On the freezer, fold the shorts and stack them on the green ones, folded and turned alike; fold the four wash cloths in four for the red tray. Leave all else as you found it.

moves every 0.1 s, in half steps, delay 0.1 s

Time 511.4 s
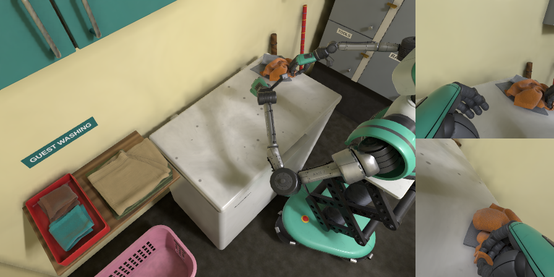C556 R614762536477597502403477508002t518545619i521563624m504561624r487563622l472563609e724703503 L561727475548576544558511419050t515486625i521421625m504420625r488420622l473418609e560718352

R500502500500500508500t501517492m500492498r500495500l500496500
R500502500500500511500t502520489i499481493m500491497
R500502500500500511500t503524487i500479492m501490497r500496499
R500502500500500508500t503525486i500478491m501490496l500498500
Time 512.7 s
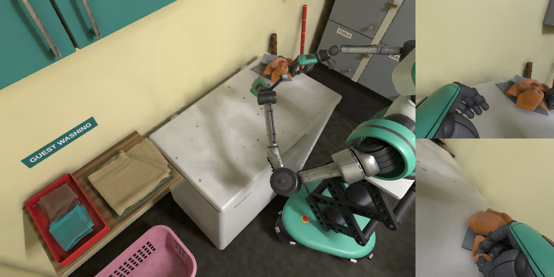C556 R613762536466594503406466507000t516547620i524559626m504558625r487555622l473555609e726706502 L561727475548576544558511419050t515486625i521421625m504420625r488420622l473418609e560718352

Ri495476489
hold
Ri496475489
hold
Rl500499500
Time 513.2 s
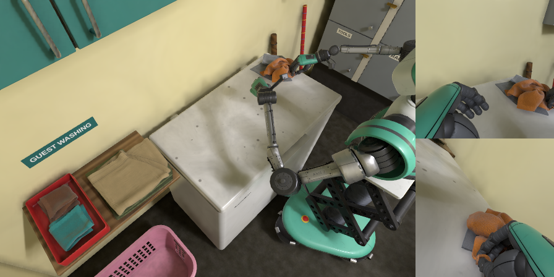C556 R613762536466594503406466507000t516547620i523559626m504558625r487554623l473554609e726706502 L561727475548576544558511419050t515486625i521421625m504420625r488420622l473418609e560718352

Rt505530481m501487494r500497499
hold
R500494500i495475488
R501478499497502500500
R501464499496504502500
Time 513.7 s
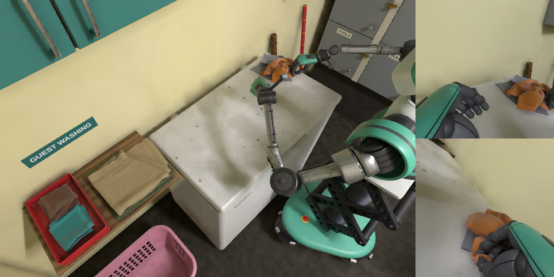C556 R614760536466594502406466508000t517547620i525559626m504558625r487552622l473553609e727705502 L561727475548576544558511419050t515486625i521421625m504420625r488420622l473418609e560718352

R500458497496506502500i495475488
R501458496496506499500
R503456494494506500500e510474504
R503456494494506500500i497474488
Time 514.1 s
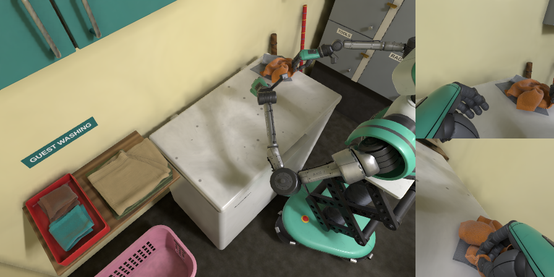C556 R614751535466594500407466513000t515547620i522559626m503558625r487551622l473553609e729700502 L561727475548576544558511419050t515486625i521421625m504420625r488420622l473418609e560718352

R503454494493508499500
R501450487490508499500
R501448484489510500500
R501448482487512499500
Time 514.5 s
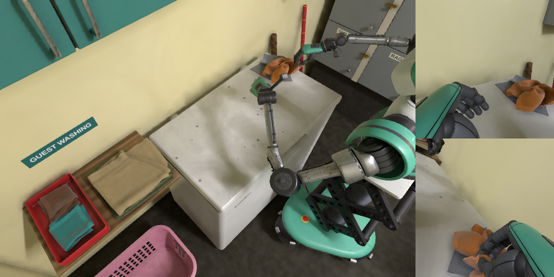C556 R614741533465594496408467521000t515547620i522559626m503558625r487551622l473553609e731696502 L561727475548576544558511419050t515486625i521421625m504420625r488420622l473418609e560718352

R499446480487514499500
R499446480487514499500
R499446477486514498500
R498446476486514498500m501486494
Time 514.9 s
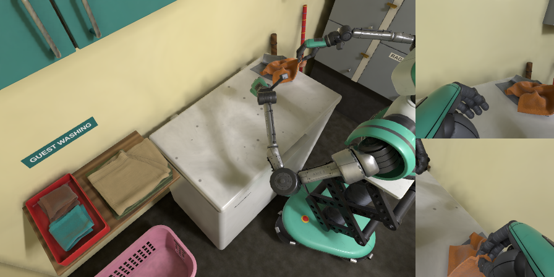C556 R614730528466593490411471534000t515547620i522559626m503558625r487551622l473553609e733692502 L561727475548576544558511419050t515486625i521421625m504420625r488420622l473418609e560718352

R499448477487514499500
R499452477490514499500
R499452477492512500500t506531481l500499500
R498454479492512500500e506482500
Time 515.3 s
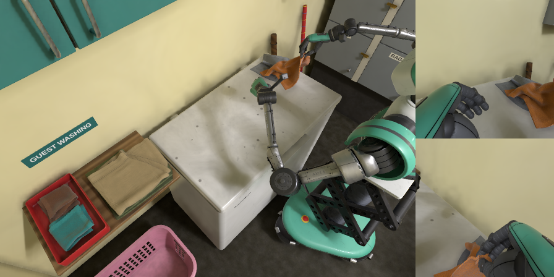C556 R614719523465593486414474544000t514547620i522559626m502558625r487551622l473553609e734690502 L561727475548576544558511419050t515486625i521421625m504420625r488420622l473418609e560718352

R498454479492512500500
R498454479492512500500r500499500
R499456477492512503500i498473488
R499456477492512503500
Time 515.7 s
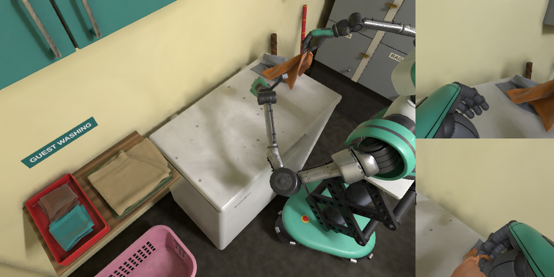C556 R613709518462591484419476554000t514547621i521560626m502558625r487551622l473552609e734687502 L561727475548576544558511419050t515486625i521421625m504420625r488420622l473418609e560718352

R498458476492512503500i498473487
R496458478493512502500t507532480
R495458476494512503500i498473487
R495458476494512503500m503485494
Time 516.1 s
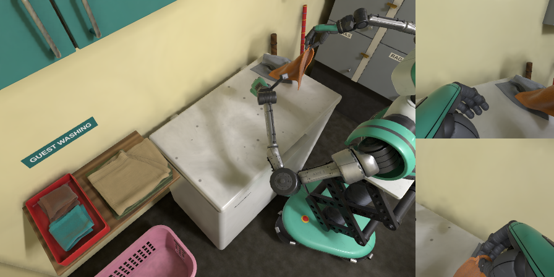C556 R612700513459589482425478562000t514547621i522559626m502558625r487551622l473552609e733685503 L561727475548576544558511419050t515486625i521421625m504420625r488420622l473418609e560718352

R498460476494512503500l500499500
R499468480496510504500m502485493r500499500
R498484490i496473487
R500496497
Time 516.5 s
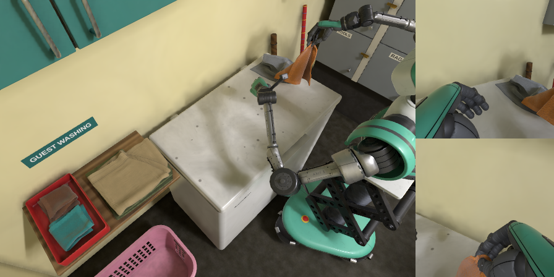C556 R612694509456588483430478567000t515547621i523559627m503558626r487550622l473552609e732683503 L561727475548576544558511419050t515486625i521421625m504420625r488420622l473418609e560718352

hold
R500500500
hold
hold
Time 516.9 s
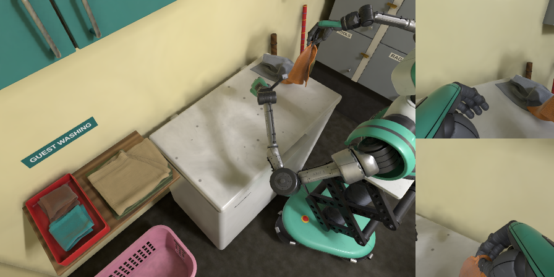C556 R612694509456588483430478567000t515547621i522559627m503558626r487550622l473552609e732683503 L561727475548576544558511419050t515486625i521421625m504420625r488420622l473418609e560718352

hold
hold
hold
hold
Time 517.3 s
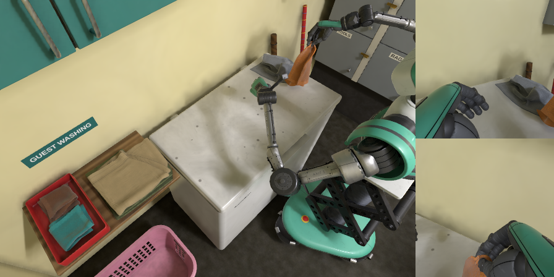C556 R612694509456588483430478567000t515547621i522559627m503558626r487550622l473552609e732683503 L561727475548576544558511419050t515486625i521421625m504420625r488420622l473418609e560718352

hold
hold
hold
hold
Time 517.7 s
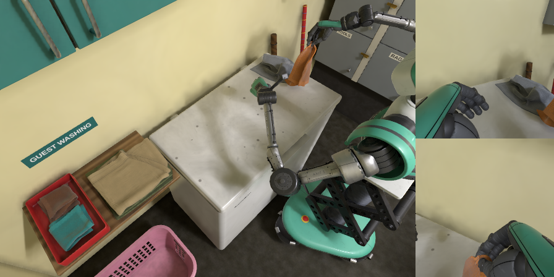C556 R612694509456588483429478567000t515547621i522559627m503558626r487550622l473552609e732683503 L561727475548576544558511419050t515486625i521421625m504420625r488420622l473418609e560718352

hold
hold
hold
hold
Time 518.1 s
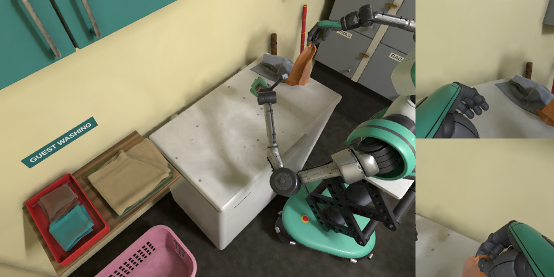C556 R612694509456588483429478567000t515547621i522559627m503558626r487550622l473552609e732683503 L561727475548576544558511419050t515486625i521421625m504420625r488420622l473418609e560718352

hold
hold
hold
hold
